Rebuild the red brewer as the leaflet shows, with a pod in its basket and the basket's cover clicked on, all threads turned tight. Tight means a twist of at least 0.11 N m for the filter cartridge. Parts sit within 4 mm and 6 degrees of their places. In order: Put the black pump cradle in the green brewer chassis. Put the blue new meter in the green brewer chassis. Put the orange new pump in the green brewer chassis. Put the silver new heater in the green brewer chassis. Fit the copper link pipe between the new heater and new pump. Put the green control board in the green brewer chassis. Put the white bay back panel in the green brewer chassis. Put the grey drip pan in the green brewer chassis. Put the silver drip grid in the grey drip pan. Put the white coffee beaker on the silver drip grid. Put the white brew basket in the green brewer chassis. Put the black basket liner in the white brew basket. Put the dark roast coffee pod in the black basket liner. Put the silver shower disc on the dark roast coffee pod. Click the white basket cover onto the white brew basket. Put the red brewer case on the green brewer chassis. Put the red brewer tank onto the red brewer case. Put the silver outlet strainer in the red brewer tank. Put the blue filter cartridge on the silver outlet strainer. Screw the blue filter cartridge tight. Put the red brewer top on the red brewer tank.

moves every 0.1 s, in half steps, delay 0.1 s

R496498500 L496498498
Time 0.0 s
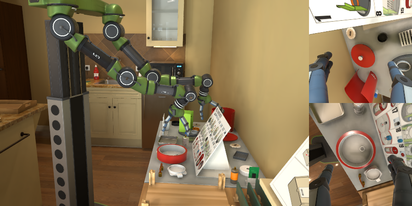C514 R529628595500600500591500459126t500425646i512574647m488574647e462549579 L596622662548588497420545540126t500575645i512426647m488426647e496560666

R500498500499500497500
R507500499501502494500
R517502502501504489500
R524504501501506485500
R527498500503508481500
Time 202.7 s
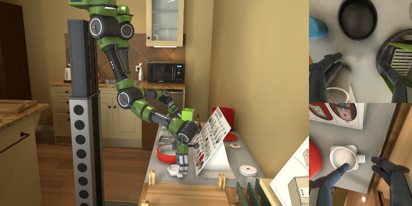C514 R531654539498599510518510402051t500465645i512533646m488534647e468573564 L540660731510599497593490464087t500552645i512449647m488449647e447582697

L473406495499516502500
L454418493499526502500
L436446490501536503500
L423470488501542503500
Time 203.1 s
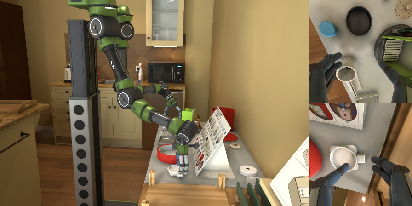C514 R531654539498599510518510402051t500465645i512533646m488534647e468573564 L535646730509600496589490455087t500552645i512449647m488449647e443582695

L420488486501546503500
L424496486501546503500
L438500489501538503500
L454500493499526502500
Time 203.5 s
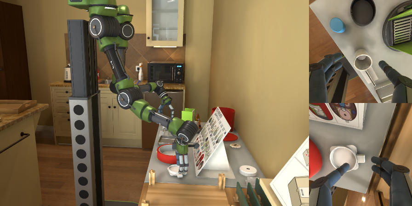C514 R531654539498599510518510402051t500465645i512533646m488534647e468573564 L522643727506600495573492432087t500552645i512449647m488449647e437582690

L473500495499514502500
hold
hold
hold
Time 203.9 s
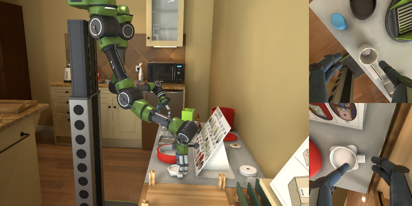C514 R531654539498599510518510402051t500465645i512533646m488534647e468573564 L518643727505600494569492428087t500552645i512449647m488449647e436581689

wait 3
L497500501t500491500i500508500m500508500
L497502501t500488500i500511500m500512500
L497506501t500488500i500511500m500512500
L499506502t500488500i500512500m500512500
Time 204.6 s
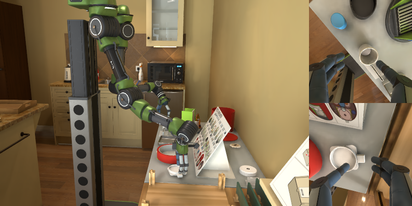C514 R531654539498599510518510402051t500465645i512533646m488534647e468573564 L518644727505600494569492428067t500542645i512458647m488458647e436581689

L499508502500502500500t500488500i500512500m500512500
L499506502t500488500i500512500m500512500
L498508499t500488500i500512500m500512500
L498508499t500488500i500513500m500512500
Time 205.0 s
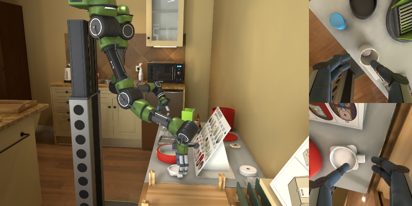C514 R531654539498599510518510402051t500465645i512533646m488534647e468573564 L518645727505600494568492427043t500530646i512470647m488470647e437582689

L498508499t500488500i500513500m500512500
L497506501t500496499i500504499m500503499
L499506502t500486494i500511496m500512496
L499508502t500498499i500503499m500502499
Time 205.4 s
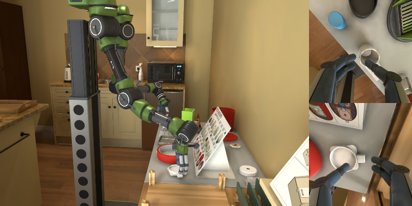C514 R531654539498599510518510402051t500465645i512533646m488534647e468573564 L518646727505600494568492427018t500517644i512482646m488482646e437582689

L499508502t500487496i500511497m500510497
L497510501t500481491i500516494m500515494
L497520501t500502501i500499501m500499501
L498530499t500497500i500504500m500504500
